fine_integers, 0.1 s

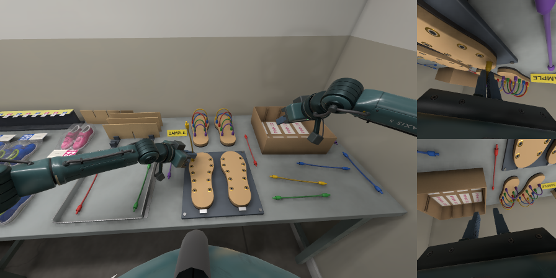R 558 -303 218, 65 9 -75, -14 99 0, 30. L 563 27 65, 48 -61 -62, 78 62 -1, 4. Base. Camera 110 -6 540, 75 -5 -66, -7 -100 0
55793,-30291,21778,-1639,24214,680,2967,56317,2730,6454,9895,20646,-4872,449,0,0,0

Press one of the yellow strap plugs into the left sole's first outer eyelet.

55993,-30269,21678,-1641,24241,681,2967,55834,3337,4301,10014,21146,-4724,38,-11,9,1
